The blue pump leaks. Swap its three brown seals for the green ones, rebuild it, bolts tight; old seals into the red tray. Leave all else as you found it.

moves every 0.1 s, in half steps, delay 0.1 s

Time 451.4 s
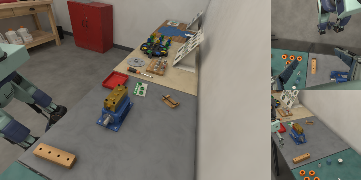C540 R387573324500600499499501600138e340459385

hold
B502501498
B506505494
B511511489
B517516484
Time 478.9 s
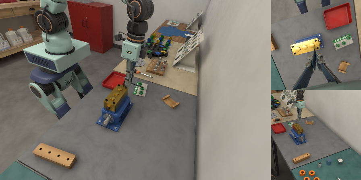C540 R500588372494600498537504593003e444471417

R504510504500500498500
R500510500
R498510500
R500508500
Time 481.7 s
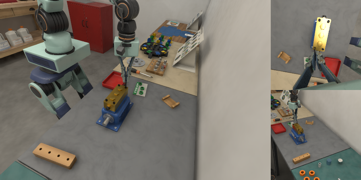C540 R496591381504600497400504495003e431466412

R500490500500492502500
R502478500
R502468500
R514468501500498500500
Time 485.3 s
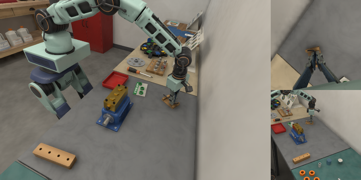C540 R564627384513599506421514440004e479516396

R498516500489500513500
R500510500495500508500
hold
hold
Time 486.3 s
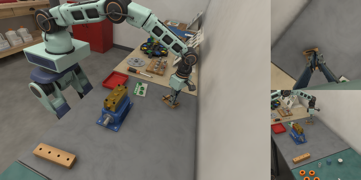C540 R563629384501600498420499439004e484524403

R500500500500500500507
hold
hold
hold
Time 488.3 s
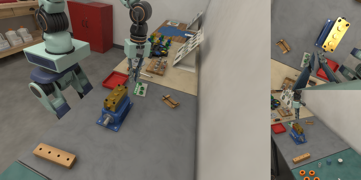C540 R503592383501600499406501466013e439470408

R420504500500512504500
R448508500502508502500
R474508498502504502500
hold
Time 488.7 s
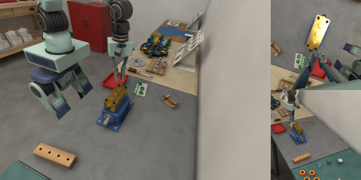C540 R487593383501600500403501474013e428465412

hold
hold
R503506490
R507512479
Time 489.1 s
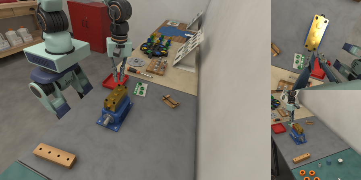C540 R487593383500600500403500474013e428465412

R507520483
R504524494
R500516500
hold
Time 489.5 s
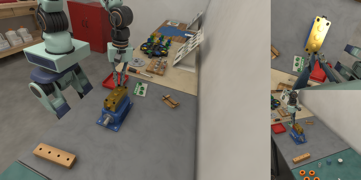C540 R488597380500600500404500474013e431466409

hold
R507504508500516500500
R513502513500524500500
R522502500500490500500
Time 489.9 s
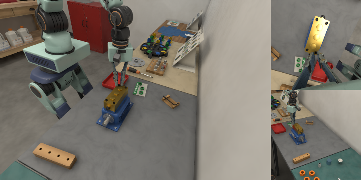C540 R488597381500600500402500481013e431466410

R527502484500458500500e517510487
R510502477500490498500e506504494
R489502481500532496500e490494505
R470502500500506496500
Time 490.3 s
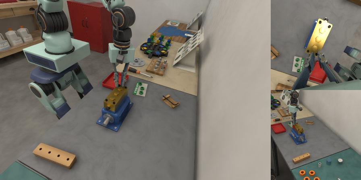C540 R489597378499600500403499475013e433467409

R467502520500466498500
R488502529502492502500
R514502523502534504500
R532502498500506504500
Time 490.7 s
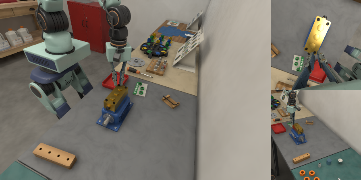C540 R487597381501600500403501475013e430465411

R533500480500466502500
R512502471500492498500
R490502475500532496500
R472502498500506496500
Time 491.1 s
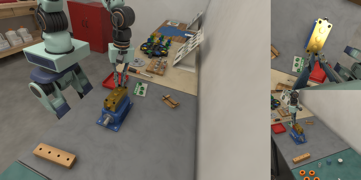C540 R489597378499600500403499475013e433467409

R465502521498466498500
R488502529500492502500
R516502521502534506500
R532502498500508504500
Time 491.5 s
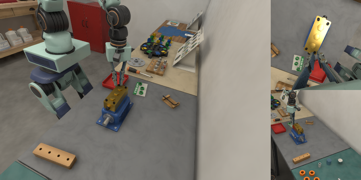C540 R487597381501600500403501475013e430465410

R531502480500466502500
R512502471500490496500
R490502477498530496500
R470502500498506498500
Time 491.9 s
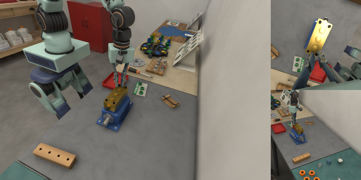C540 R489597378499600500403500476013e433467408

R467502520500466498500
R490502527500492502500
R514502523500532506500
R532502500500506504500
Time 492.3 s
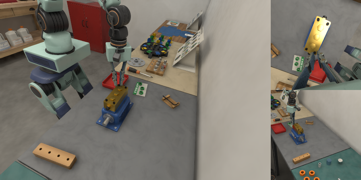C540 R487597381501600499403501476013e430465410

R532500478502466500500
R512502469500490496500
R490502477498530496500
R470502502500506498500
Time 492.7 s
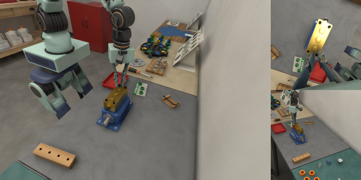C540 R489597378499600500403499475013e433467408

R465502521500466498500
R490502527500492502500
R516502521500532504500
R532502498500504504500
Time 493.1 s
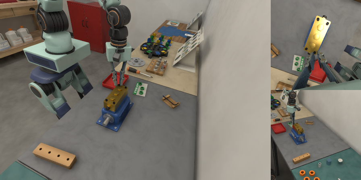C540 R487597381501600500403501476013e430466410

R533500480500464502500
R512502471500492498500
R490502475500532494500
R470502500500504496500
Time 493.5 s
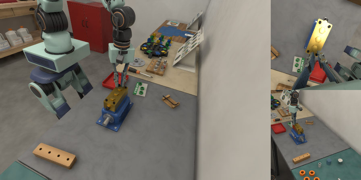C540 R489597378498600500404498472014e433467408

R467502520500466498500
R490502529500492504500
R514502523500532504500
R530500500500506504500e528512498
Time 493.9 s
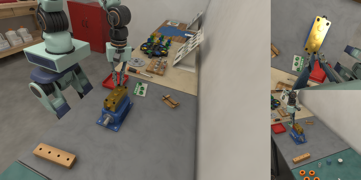C540 R487597381501600500403500475013e430466410

R533500480500460502500e523514484
R532502478500460498500e513510483
R531502486500482494500e507504491
hold
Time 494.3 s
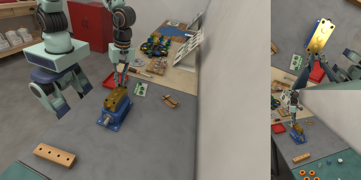C540 R489597379498600501408498462015e433468408

hold
R504502494498528496500
R483502491498550496500
R470502504500512496500
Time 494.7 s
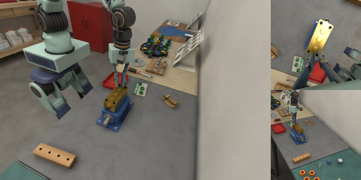C540 R489597378499600500403499475013e434467408

R469500520500466498500
R490500529500492502500
R514502521500532504500
R530502496500506504500
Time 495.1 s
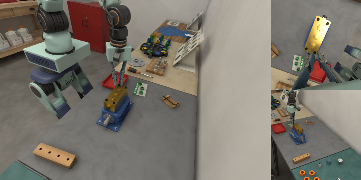C540 R487597382501600500403501476013e430465411

R530500476500466502500
R512500469500490498500
R490502479500530496500
R472502506500504498500
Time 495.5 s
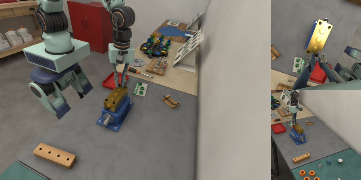C540 R489597378499600500404499472013e433467408

R468500522500466498500
R492500525500492502500
R515500515500534504500
R528502498500506502500
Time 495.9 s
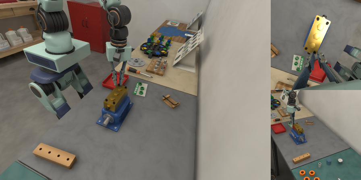C540 R487597382500600500403500476013e430466410

R525500484500462500500
R513500481500476498500
R499500490500508496492
R494500496500514496500
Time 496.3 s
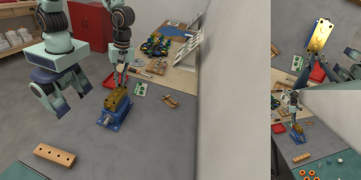C540 R489597379499600500405499469014e433467408

R496500498500506498500
hold
hold
R500498500500500500497
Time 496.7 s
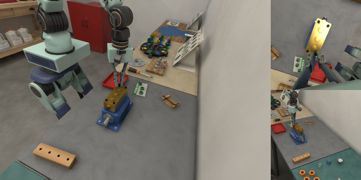C540 R488597379500600500404500474009e432466409

hold
R500500500
hold
R500500500500494500500
R500498500500466500500
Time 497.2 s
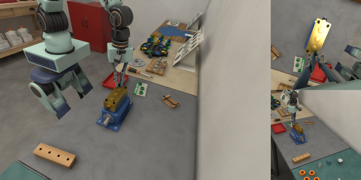C540 R488597379500600500403500474008e432466409

R500494500500442500500
R500494498500458500500
R500496498500486500500
R502496500
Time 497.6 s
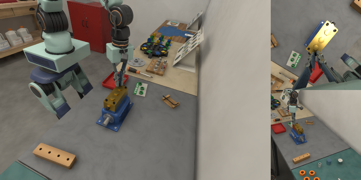C540 R488596379500600500415500448008e430466408

R502492502500500500500
R500478500
R500462500
R500450500
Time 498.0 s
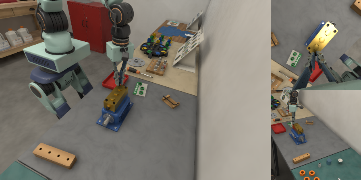C540 R488595379500600500416500446008e429466409

R498444498
R491454485500504500500
R484468467500510500500
R472484440500516502500
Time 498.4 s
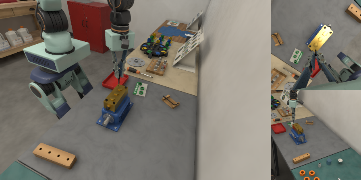C540 R488583378500600500415500447008e424463413

R462494417500522500500
R453500403500524500500
R451502399500526500500
R451506399500528500500
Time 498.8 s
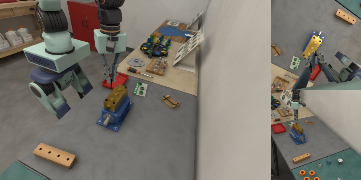C540 R480580361500600500408500461008e422464409

R453512401500528500500
R453528405498526500500
R455544409498524500500
R457554411498522500500
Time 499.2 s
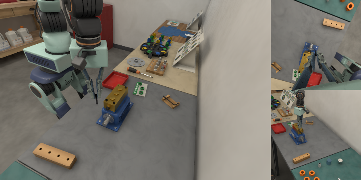C540 R469583339500600500402500481008e424467399

R458558413498522500500
R458562413498524500500e519544436
R460562415498522500500
R464556424498520500500
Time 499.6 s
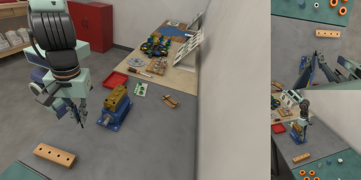C540 R459596319500600500400500498008e427476384

R467552432498518500500
R474542450498514500500
R486530469498508500500
R495514486
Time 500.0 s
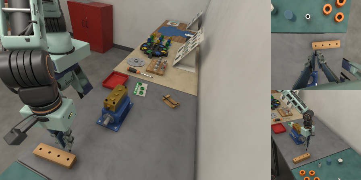C540 R451608305500600501401500512008e428486372

hold
hold
hold
R500504494
